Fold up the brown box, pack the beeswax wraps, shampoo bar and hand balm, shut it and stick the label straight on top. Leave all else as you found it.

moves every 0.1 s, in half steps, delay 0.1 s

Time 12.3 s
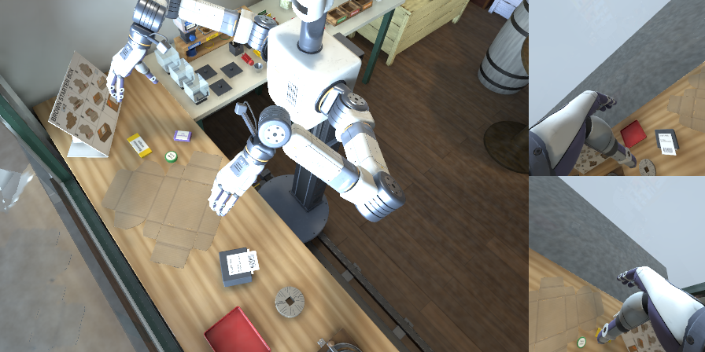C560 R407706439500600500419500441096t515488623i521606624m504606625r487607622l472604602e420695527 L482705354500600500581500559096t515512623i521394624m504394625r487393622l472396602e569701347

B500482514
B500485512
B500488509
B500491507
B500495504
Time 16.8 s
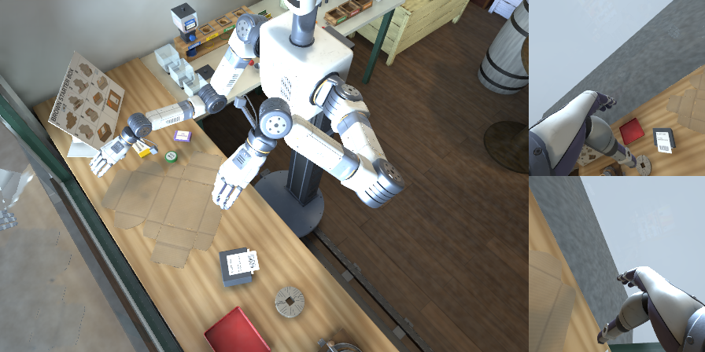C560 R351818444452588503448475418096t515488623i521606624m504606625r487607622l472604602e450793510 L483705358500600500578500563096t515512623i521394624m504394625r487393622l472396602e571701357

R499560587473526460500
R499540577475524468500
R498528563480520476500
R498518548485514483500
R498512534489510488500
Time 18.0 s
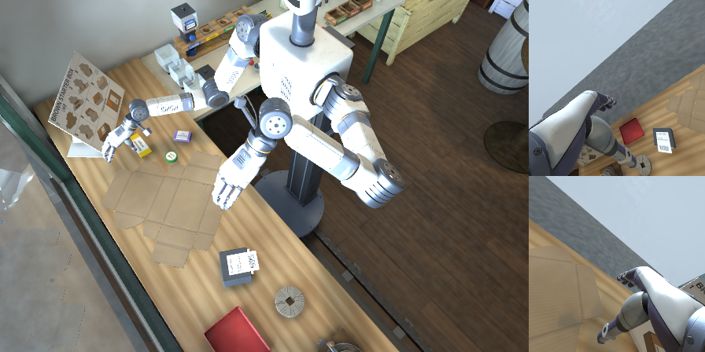C560 R352832467483598487423479440096t515488623i521606624m504606625r487607622l472604602e452796520 L483705358500600500578500563096t515512623i521394624m504394625r487393622l472396602e571701357

L492502497
L482508495499504502500
L468514494496506502500e477514495
L457520494495508504500e471520494
L446526492495508504500e462528493
L434534492496510507500e457532494
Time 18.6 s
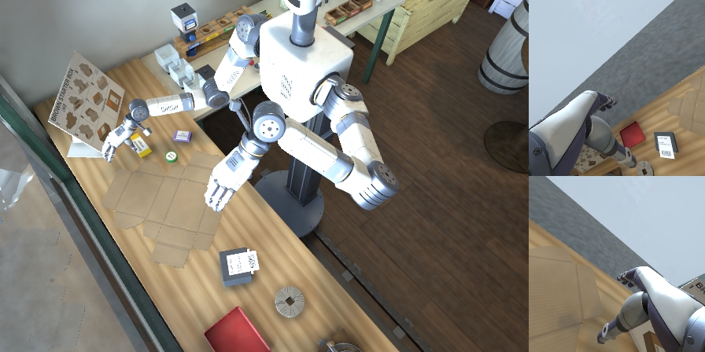C560 R352832467483598487423479440096t515488623i521606624m504606625r487607622l472604602e452796520 L478708357499600498580502560096t515512623i521394624m504394625r487393622l472396602e567703356

L425542491495514508500e451538495
L415550492495516508500e448548496
L411560491495516508500e437560498
L407572493494514510500e438572501
Re500496500 L404584494495514511500e441584508
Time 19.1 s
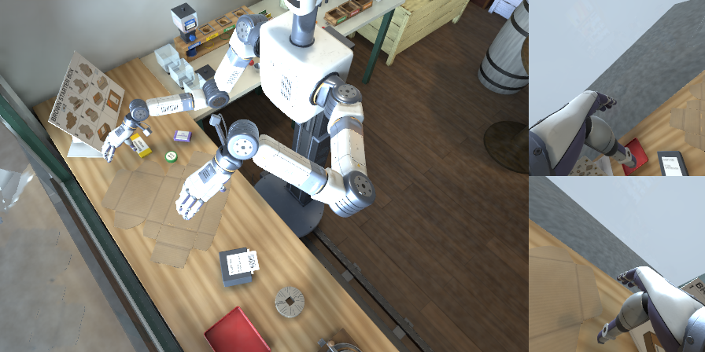C560 R352832467483598487423479440096t515488623i521606624m504606625r487607622l472604602e452796520 L459718354492600495586509550096t515512623i521394624m504394625r487393622l472396602e554714355

L407594498496514514500e442590513
L410604500497514512500e447602521
L416614502497512512500e451608528
L424624504498510511500e458612537
L436634507498506511500e467616545
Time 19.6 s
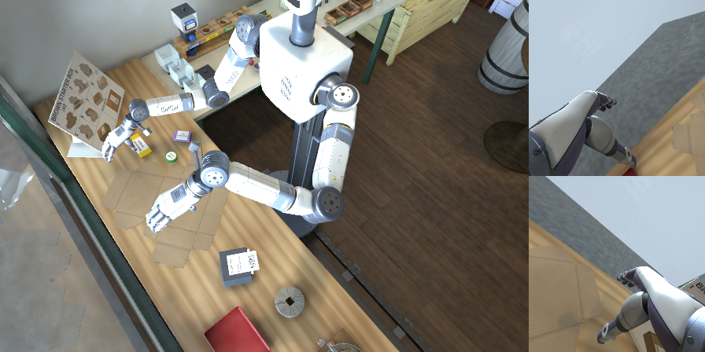C560 R352832466483598487423479440096t515488623i521606624m504606625r487607622l472604602e452796520 L435742354482598493590519539096t515512623i521394624m504394625r487393622l472396602e540737359

L447640509499504509500e476616553
L459646512498502506500e486614560
L472650515500500504500e492610566
L484650518e500604571
L495648518499498502500e508596574
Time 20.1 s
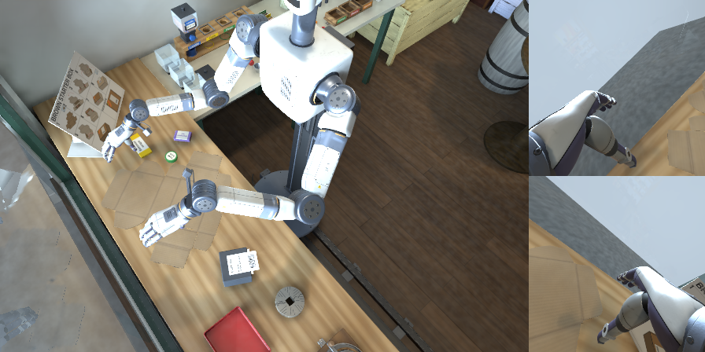C560 R352832466483598487423479440096t515488623i521606624m504606625r487607622l472604602e452796520 L422778356476597493590525536096t515512623i521394624m504394625r487393622l472396602e534765372

L505644522498496499500e512586574
L513636525499496497500e515576573
L520624524499496497500e518564568
L524612525498496496500e519554564
L526596523499496494500e517544556
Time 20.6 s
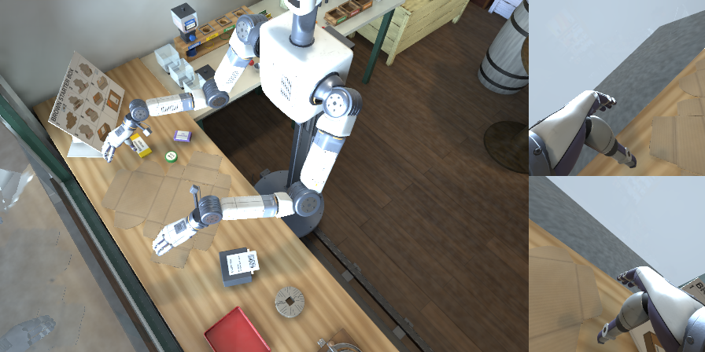C560 R352832466483598487423479440096t515488623i521606624m504606625r487607622l472604602e452796520 L424812361477597493589524538096t515512623i521394624m504394625r487393622l472396602e536786390

L522578521e513534546
L518560516499498497500e511524535
L514542511499498497500e508516524
L507522507499500497500e503510514
Le501504506
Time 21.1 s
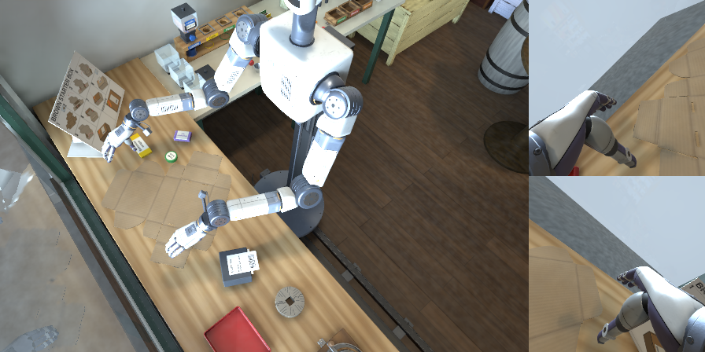C560 R352832467483598487423479440096t515488623i521606624m504606625r487607622l472604602e452796520 L429831366480598492589521540096t515512623i521394624m504394625r487393622l472396602e540794401

L500500500
hold
hold
R500538500t500502501i500498501m500498500r500498500l500498501 L500538500t500498501i500502501m500502500r500502500l500502501e504498493
R500574500t500512501i500488501m500488500r500488500l500491505 L500574500t500489501i500512501m500512500r500512500l500509505e503496492
R503596499t500511501 L501596498t500489501r500512500e497500501
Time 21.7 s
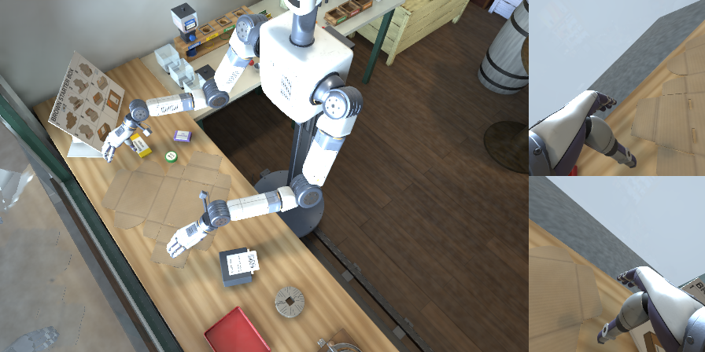C560 R351834467483598487423479440096t515488623i521605624m504606625r487606622l472604602e452796520 L429834367481598492590521539096t515512623i521395624m504394625r488393622l472396602e540794401

R501586498t500513500i500488500m500488500r500488500 L498586499t500486500i500512500m500512500r500512500e489502510
R502556501t500512500i500489500m500488500r500488500l501489503 L502556501t500488500i500511500m500512500r500512500l501511503e491502511
R499522502500502500500t500513500i500488500m500488500r500488500l501489502 L502522501t500487500i500512500m500512500r500512500l501511502e497500505
Rt500514500i500488500m500488500r500488500l500488501 Lt500486500i500512500m500512500r500512500l500512501
Rt500512500i500489500m500488500r500488500l500491499 Lt500487500i500511500m500512500r500512500l500509499
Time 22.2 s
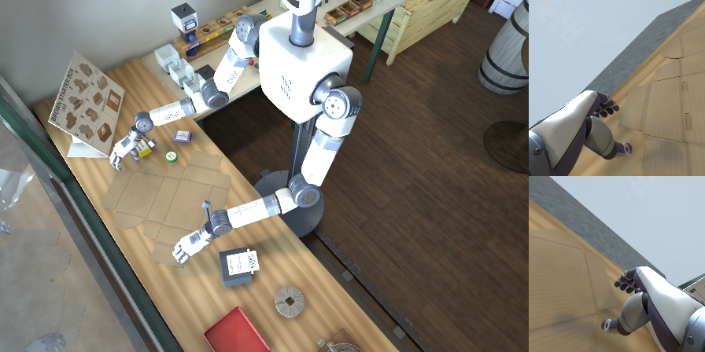C560 R352851467484598487423479440063t515508624i521585626m504587625r488587622l473588610e452796519 L430851366481598492590521539063t515492624i521415626m504414625r488413622l473412610e539794402

Rt500510500i500488500m500488500r500488500l499490499 Lt500490500i500512500m500512500r500512500l499510499
Rt500508500i500495500m500495500r500495500l500495500 L498500499500498500500t500492500i500505500m500505500r500505500l500505500
Rt500502500i500495500m500495500r500495500l500494500 Lt500498500i500505500m500505500r500505500l500506500
Rt500502500m500497500 Lt500498500m500503500
Ri500497500m500498500 Lt500499500i500504500m500502500
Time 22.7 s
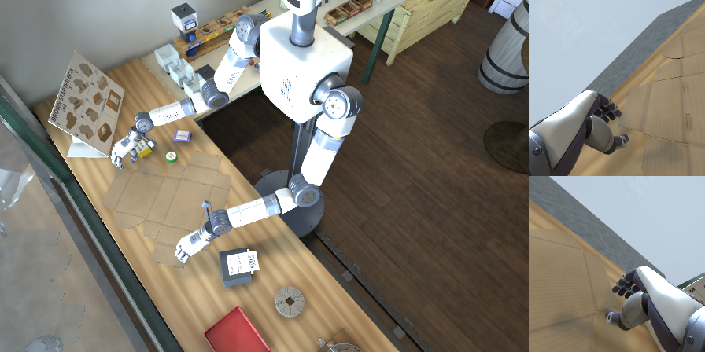C560 R352851467484598487422479440036t515522624i521572626m504573625r488573622l472575609e452796519 L429851366481598491589521540035t515478624i521428626m504427625r488427622l472425609e538794402

R497508501i500499500m500498500 L499508502i500501500m500502500
R492530502t500506499i500496499m500498499 L491530504500502500500m500501500
R485546505t500501500i500501500m500499500 L487546506t500499500
R488548504i500501500 L487546506500502500500
R492536502 L493538503500502500500
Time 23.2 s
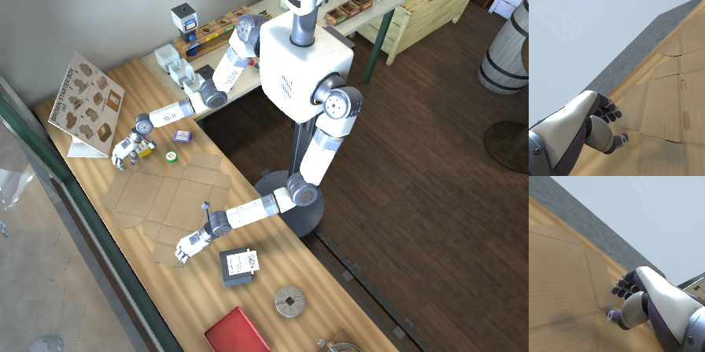C560 R351856467484598487423479440029t515525624i521568625m504569625r488571622l473572609e449794518 L428856367481598492590521539032t515477624i521430626m504430625r488429622l473428609e536794403

R499530502 L497528501
R500520500 L503522499
R500512500 L502512501
R500506500 L500506500
hold
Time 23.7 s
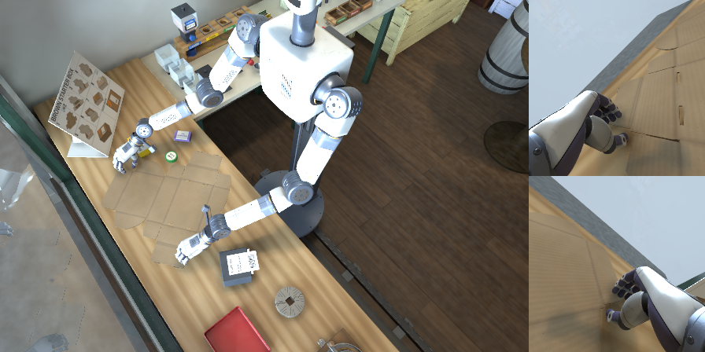C560 R349862467483598487423479440031t515524624i521570625m504570625r488571622l473572609e446792517 L427862367481598492590521539031t515476624i521430626m504430625r488429622l473428609e532793404

hold
R507506493 L498506506
R514506485 L495506511500502500500
R514506481 L495506516t500501500
R510506485 L494506513500502500500
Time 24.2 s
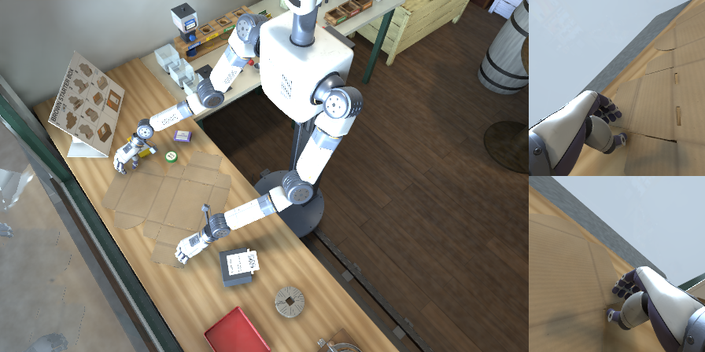C560 R351862465483598487423479440031t514525624i521570625m504570625r488571622l473572609e448793516 L427862369481598492590521538030t514475624i521430626m504430625r488429622l473428609e532793405

R507506488 L495506511
R506506490 L499506509t502502501
R509506489t502499501 L519506514
R515506488t503498501 L545506519t503503501
R521506485t504498501 L562504525500498500500
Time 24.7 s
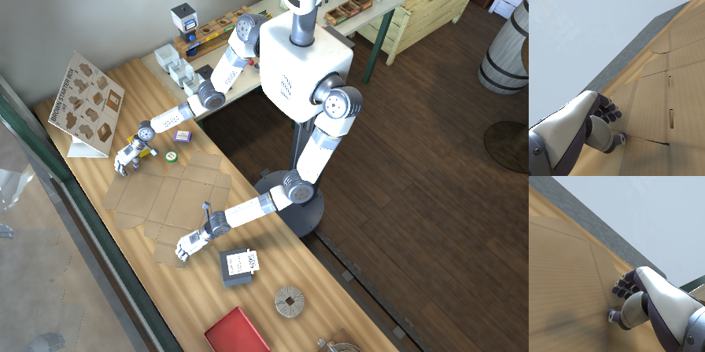C560 R352862464483598488423479440030t512525624i521570625m504570625r488571622l473572609e448793515 L428862371481598492590521537028t514474624i521430626m504430625r488429622l473428609e533794406

R525506483t505497501 L568504527500496500500t503505501
R526506481 L573504530t502505501
R527506479t505497500 L580506534501496498500t502505501
R529506476t505496500 L586506540501496498500
R532506475t505496500 L588506541501496498500
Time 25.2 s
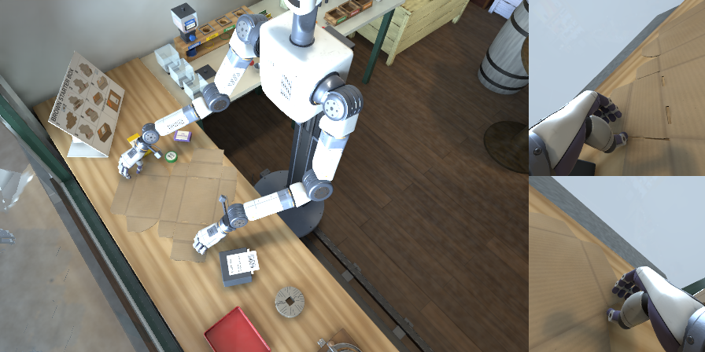C560 R357862460483598488423479440030t514525624i521570625m504570625r488571622l473572609e453796514 L445862379481598491589521540030t516475624i521430626m504430625r488429622l473428609e552801412

R536506473t505496501 L587506543500496500500t501505500
R536506473 L584506543t501505500
R537504471499496497500 L584506543501496498500t501505500e585500537
R538506470499494497500t505496501e519510507 L583506545
R541506469500494500500e515510517 L583506545
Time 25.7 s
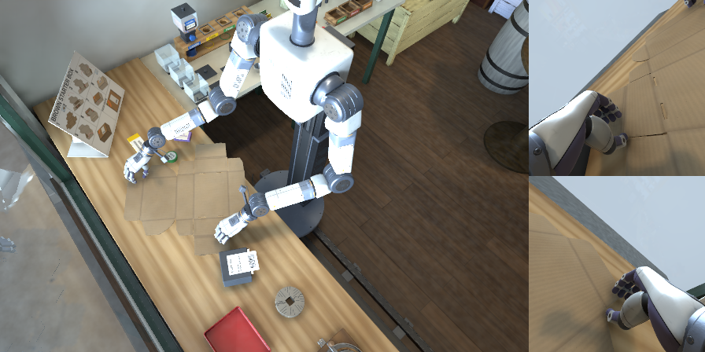C560 R365862454484598487424479439031t515524624i521570625m504570625r488571622l473572609e459798512 L466862389481598491588521542032t515477624i521430626m504430625r488429622l473428609e573804421

R542506467500492500500e513508520 L582506547t502504501
R545506467500492500500e513508517 L581506551500508500500
R546506465498492499500e510508518 L580506553500516500500
R548506464498492499500t503496501e511506516 L580506553500522500500
R551506461499490497500e508504517 L581506556500524500500
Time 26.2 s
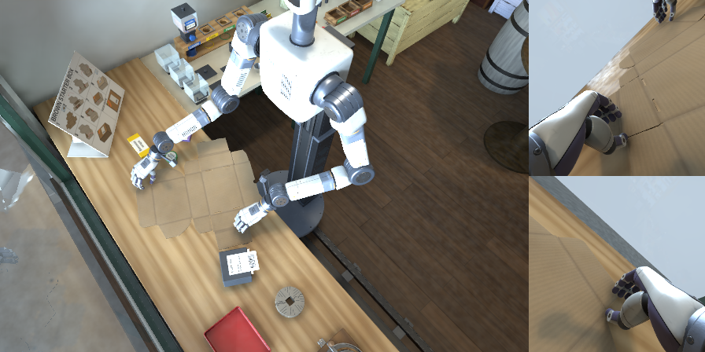C560 R374862446484598486428479434031t516524624i521570625m504570625r488571622l473572609e462800516 L485862401480598492591521536031t515476624i521430626m504430625r488429622l473428609e593800428

R553506458501488498500e504504517 L582504557499524509500
R554506459501488498500e500504519 L584504558495524518500
R558506456498488499500e501502513 L586502559496526526500t502504501
R560506453498488499500t502497500e502500508 L586504559496526526500
R564506443498486499500e501500498 L584512555498524525500
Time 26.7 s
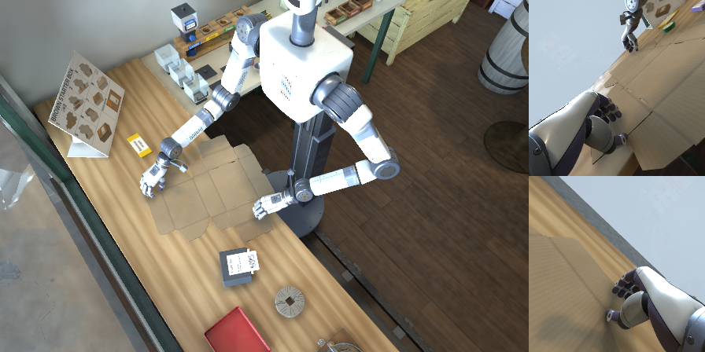C560 R387862436486598485435479427032t516523625i521570625m504570625r488571622l473572609e463801520 L504861415467594494593534516031t515476624i521430626m504430625r488429622l473428609e614789427

R563508438501486498500e504502486 L579520550498522522500
R554506437501488498500e507500474 L561518534499516513500t501505501
R543506442500488500500e506498468 L543508518500510507500
R532506456498490499500 L528502508502506501500t500500501
R523506472 L522502507t499497500
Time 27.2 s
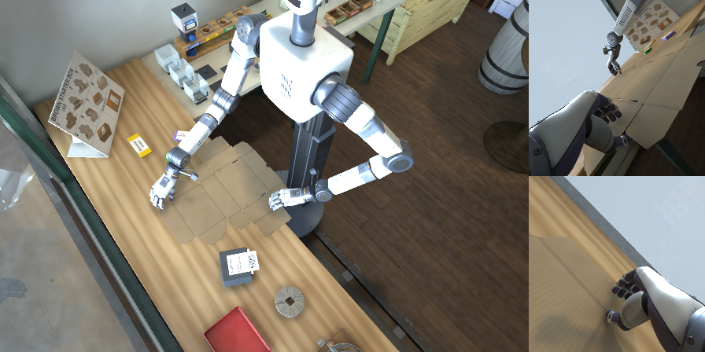C560 R399862422487598484443479420033t515522624i521570625m504570625r488571622l473572609e463800516 L519864424454589498589546503036t516481625i521430626m504430625r488429622l473428609e624780430

R511506486 L514498504500504500500t499496499
R500504496 L512496500500502500500
R489500502500502500500t503499501 L515494498t499498499
R483498504 L518494497
R486498503500502500500t500501500 L514494497500502500500
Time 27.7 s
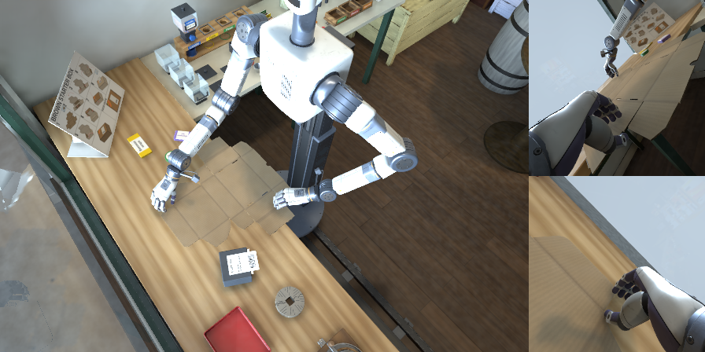C560 R399862420488598483444480420034t518521625i521570625m504570625r488571622l473572609e463800514 L523863425454589500589546501032t515477624i521430626m504430625r488429622l473428609e626777429

hold
Rt498502499
Rt498502500
R500498500t498501500
R504502500 L501492506
R513506501 L506476513500504500500
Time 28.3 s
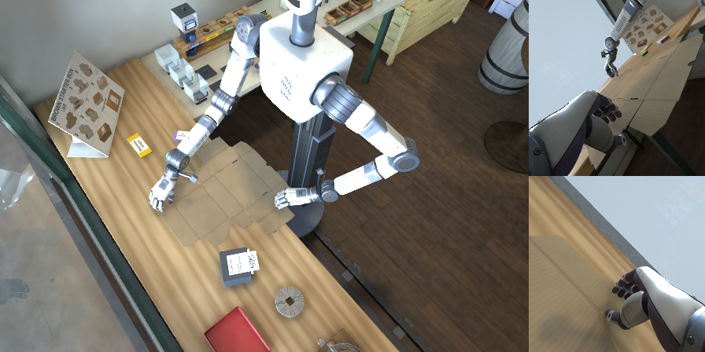C560 R398861420488598483443479420032t516523625i521570625m504570625r488571622l473572609e462800514 L524862425454589500589546500031t515477624i521430626m504430625r488429622l473428609e627776428

R521508501500498500500 L507484516500506500500
R523506501 L501514510
R519506500500498500500 L490532505500500500500
L480522502
R501504498 L479508499500498500500
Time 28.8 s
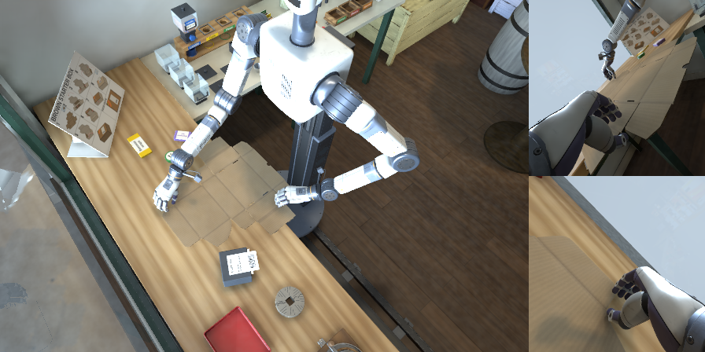C560 R402862420488598483444479420030t514526624i521570625m504570625r488571622l473572609e465801515 L524863427454589501589546498031t515477624i521430626m504430625r488429622l473428609e627776428

R496506500t502497500 L484502495500498500500
R494506498 L491500492500496500500
R493506500 L492498490500496500500t500498500
R491504499 L495498492
R489504502500502500500t501498501 L500498496
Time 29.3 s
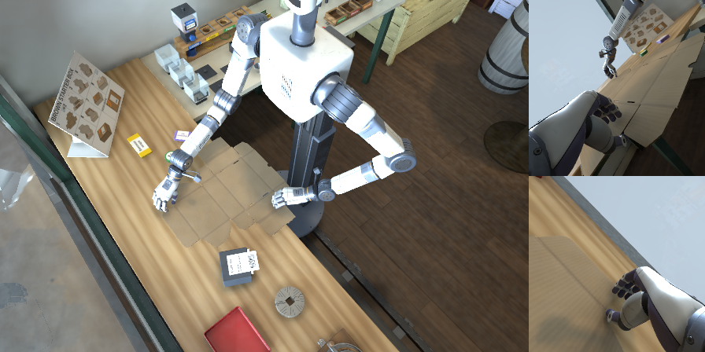C560 R401862420488598483444479420031t515524624i521570625m504570625r488571622l473572609e464800514 L521864426454589500589546501033t515478625i521430626m504430625r488429622l473428609e625778429

R486502503 L509496496t500497500
R482498505500502500500 L517494499
R481496507500502500500t498499500 L517494499t500498499
Rt498500500 L510496499500502500500t500500499
Rt499501500 Lt500501500
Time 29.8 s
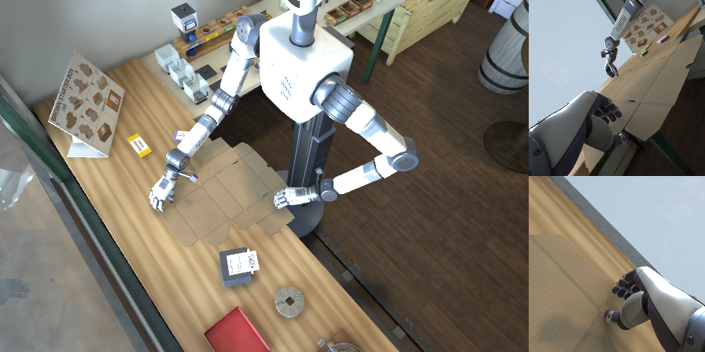C560 R398862421488598483443480420033t516522625i521570625m504570625r488571622l473572609e462800514 L524863425454589500589546501030t515475624i521430626m504430625r488429622l473428609e627776429

Rt499502500
hold
hold
hold
R511506498 L500506500
R522510495500498500500 L500510500
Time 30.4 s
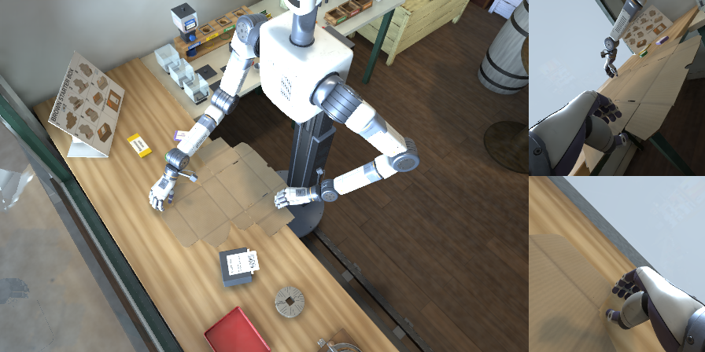C560 R398861421488598483443479421031t515524625i521570625m504570625r488571622l473572609e462800514 L524863425454589500589546500031t515476624i521430626m504430625r488429622l473428609e627776428

R528508494500496500500 L494508498500498500500
R524506496t501499500 L488502500
R514506497 L487500501
R507506497t502497500 L493500503
R502504497500498500500t503496500 L498500503
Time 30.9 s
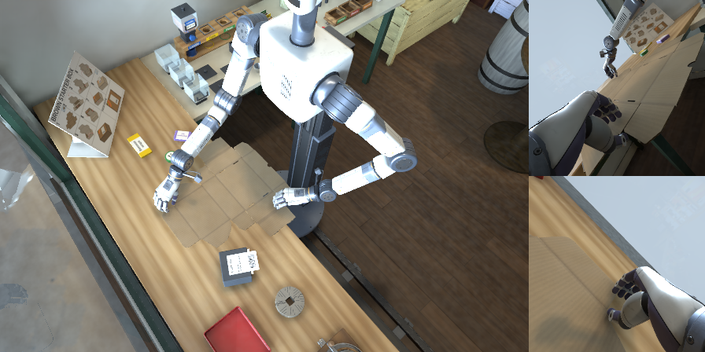C560 R402862419488598483444479420029t513526624i521570625m504570625r488571622l473572609e465801514 L522864426454589500589546501032t515477625i521430626m504430625r488429622l473428609e626777429

R500504496 L501500503500502500500
R497504498t504496501 L504498500
R493502500500502500500t504497501 L508498498
R486500503 L515494498
R482496503501504498500 L518492497500502500500
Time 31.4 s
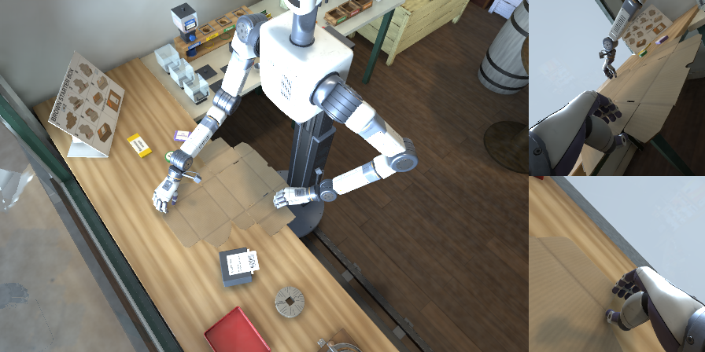C560 R402862419488598483445479419033t516523624i521570625m504570625r488571622l473572609e464800514 L523864426454589500589546500031t515477625i521430626m504430625r488429622l473428609e626777428

R483496504
Rt499501500
R499500502t498502500
hold
L502500501
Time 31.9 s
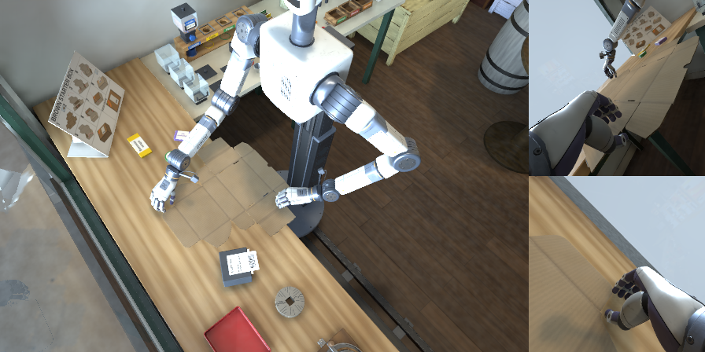C560 R399861419489598483443480420032t516523625i521570625m504570625r488571622l473572609e463800513 L525863426454589500589546499031t515477625i521430626m504430625r488429622l473428609e628775428

R506488502500498500500t499488500i500512500m500512500r500511500l500512500 L506486506t500507500i500492500m500492500r500493500l500493500
R516464505500496500500t500477500i500523500m500524500r500522500l500522498e500504526 L512460515501500503500
R536456514503488499500e497506546 L512450541499498509500l500493500
R561470524504476498500r500513499 L508464574499494516500t500503500
R580490531506466494500 L503482601499492521500r500499500
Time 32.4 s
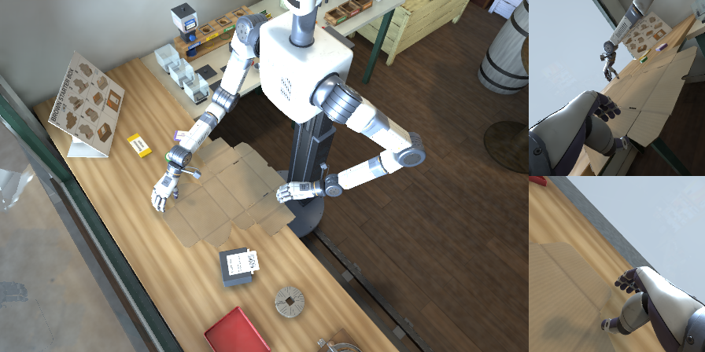C560 R404855421490598484448481417074t515503625i521591626m504592626r488591622l472593607e463801518 L527856431451587500587549500045t515483625i521423626m504423625r488422622l472420609e631771431

R586500536507462493500r500502500l500501500 L500490609499492523500
R587502534509462494500 L497494609499494523500
R586502533509462494500 L494500607501494522500
R586502533507462493500 L485518595499494516500
R586502533507462493500 L471544579501496510500
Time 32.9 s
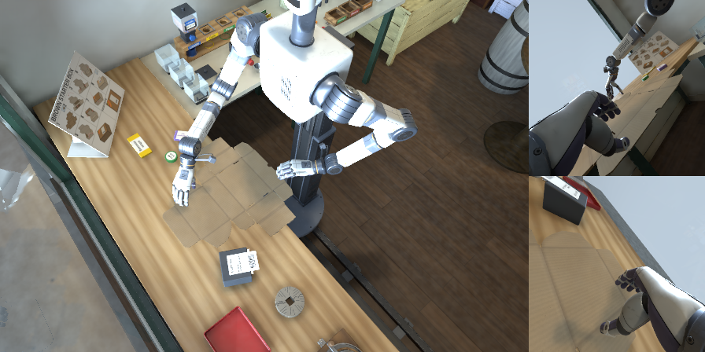C560 R426855430499599488476488404078t515500625i521593625m504594625r487594622l472595607e460800534 L526853457436576496576565505047t515484625i521422626m504422625r488422622l472420609e629771458

R586502533507462493500 L455560557e441556522
R584502532509462494500 L445556534e444556503
R583502529509464494500 L443540511
R585502530509464494500 L442520499
R587500534507462493500 L452508493500500500500
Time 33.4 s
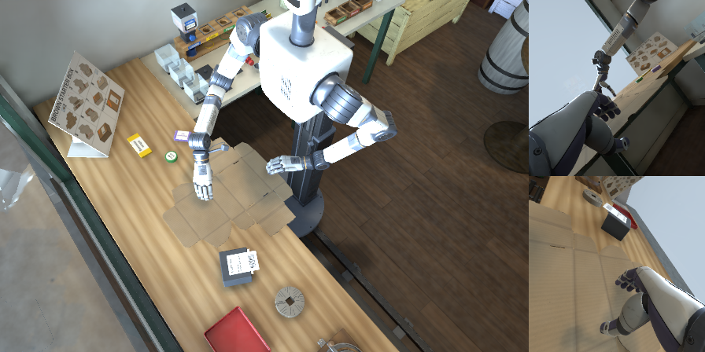C560 R447855438506600496507495400078t515500625i521593625m504594625r487594622l472595607e457797543 L514865467433574495574567506047t515484625i521422626m504422625r488422622l472420609e616782465

R586500533507462493500 L474500496
R576510529507466493500
R560526521506474494500
R538538515505484496500
R518538505
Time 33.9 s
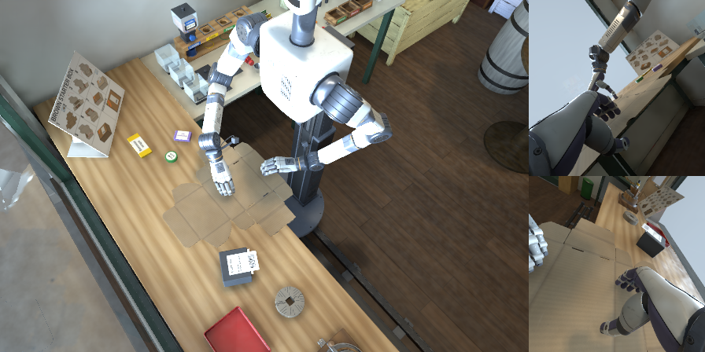C560 R466858446511599504534500406078t515500625i521593625m504594625r487594622l472595607e456796546 L509865467433574495574567506047t515484625i521422626m504422625r488422622l472420609e612785465

R504534500
R498530499
R498526503
R498524506
hold
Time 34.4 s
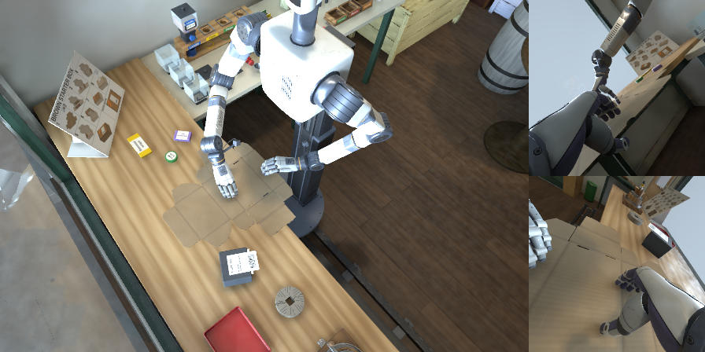C560 R467863445511599503536499407078t515499624i521593625m505591624r487594622l472595607e457797544 L509865467433574495574567506047t515484625i521422626m504422625r488422622l472420609e612785465

Rm498504502
Rt499502500
Rm498505503
Rm498505503
Rm498506503
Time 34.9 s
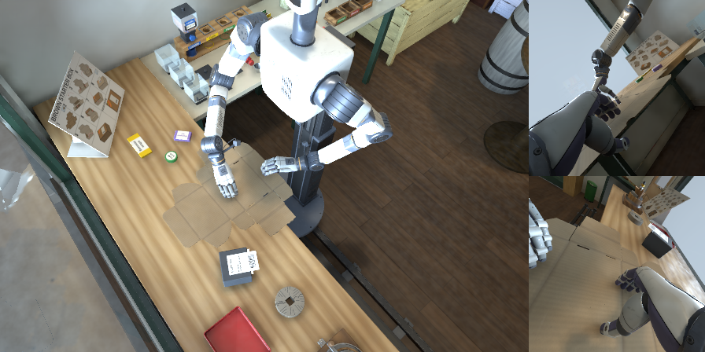C560 R468863445511599503536498407078t515499624i521593625m505591624r487594622l472595607e457797544 L509865467433574495574567506047t515484625i521422626m504422625r488422622l472420609e612785465

L498500496
Rt499502501m497507503
Rt499503501
Rm497508502
Rt500503500
Rm498509502
Rm498509502 L495500497e505506477
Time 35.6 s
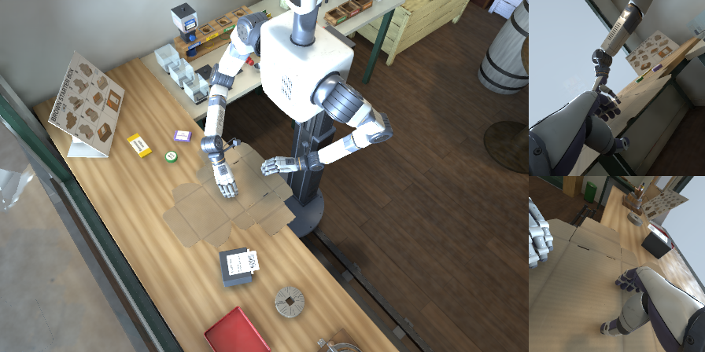C560 R468862445511599502536498407077t515500625i521593625m504591625r487594622l472595607e457797545 L509865467433574495574567506047t515484625i521422626m504422625r488422622l472420609e612785465

Rm498509502 Le506510457
Rm498510502 Le507512443
Le505512444
Le500512443
R498526503507500500500m498511501 Le497512444
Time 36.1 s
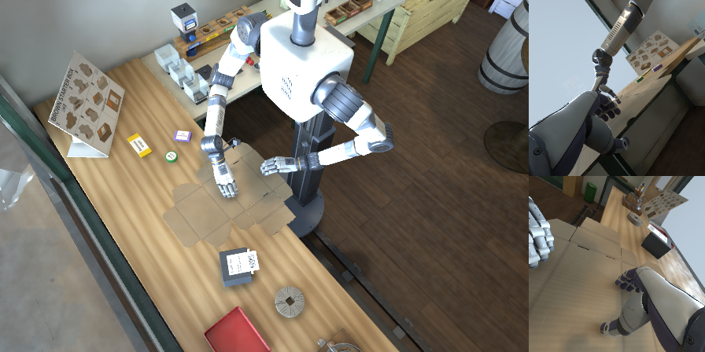C560 R468862446511599501536497407077t515500624i521593625m504592625r487594622l472595607e457797545 L509865467433574495574567506047t515484625i521422626m504422625r488422622l472420609e614787455

Le494512442
Le492514441
Rm498511501 Le486514439
Rm498512501 Le484514440
Le479512439
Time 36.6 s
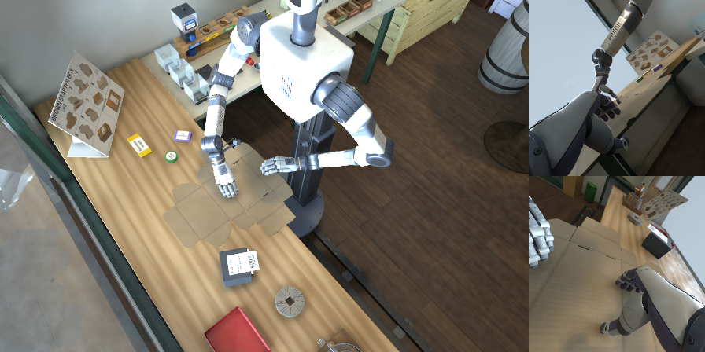C560 R467862446511599502536498407077t515500624i521593625m504592625r487594622l472595607e457797545 L509865467433574495574567506047t515484625i521422626m504422625r488422622l472420609e612791441

Le472512440
Rm497513501 Le467512439
L498500496e466512441
L496484495500498496500e488502459
Rm498513501 L492462490501496491500
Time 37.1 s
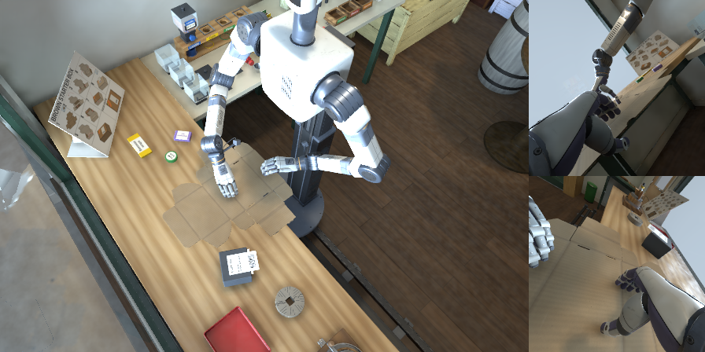C560 R468862446511599502536498407077t515501624i521593625m504592625r487594622l472595607e457797545 L509865467433574495574567506047t515484625i521422626m504422625r488422622l472420609e605794426

Rt501502500m498514501 L484450488503488481500
L474452481505482470500
L466456476506478464500e540482568
Rt500502501 L462460471506476464500t499495500e523490576
L458466466508474465500t498492500e504500573
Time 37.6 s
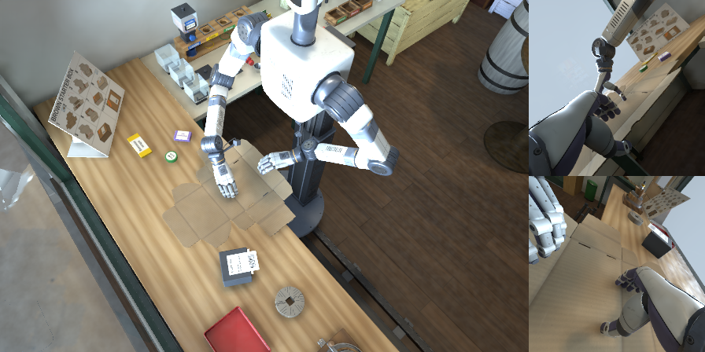C560 R467862445511599503536499407080t515500624i521593625m503597626r487594622l472595607e457797544 L506855463452587490585549518054t516491625i521422626m504422625r488422622l472420609e613789431

Rm499508500 L457476463510474466500t498489499e482514559
Rm500507501 L454482461509474470500t499487499
Rt500503500i500499500m501504500 L453486458507474478500t500487499
Rt500507500i500497500m501500500 L451488457504480486500
Rt500512500i500494500m501498500 L448494458t501488499
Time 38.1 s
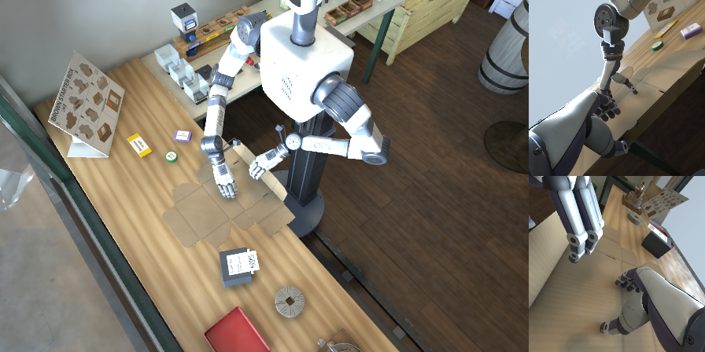C560 R467862445511599502536498407079t516501625i521592625m503597625r487594622l472595607e457797545 L498850455477597490588526540050t514487624i521422626m504422625r488422622l472420609e609792444

Rt500511501i500496501m500496501 L448504458t501488499
Rt500508501i500499500 L450512459
Rt499506501i500502500 L463512469
Rt499504500m500497501 Lt501489499
Rt499504500i500503500 Lt501491499
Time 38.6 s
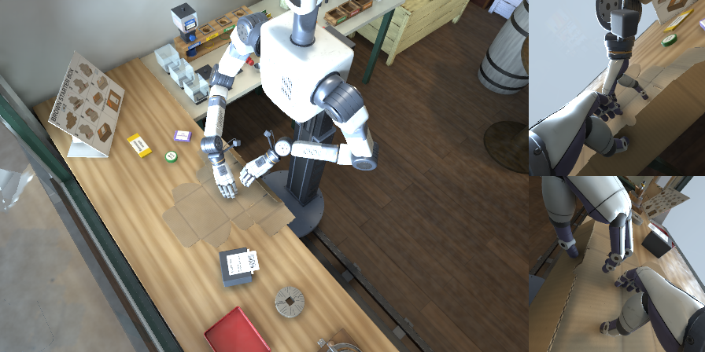C560 R467863445511599503536499407078t516500624i521589626m504597624r487594622l472595607e457797544 L488850448479597490587524542045t515483624i521422626m504422625r488422622l472420609e600798442

Rt499503500
Ri500502500 Lt501494500
Rt499502501
Ri500501500 L493504493t500495500
Rm500499502 L493506493t500496500
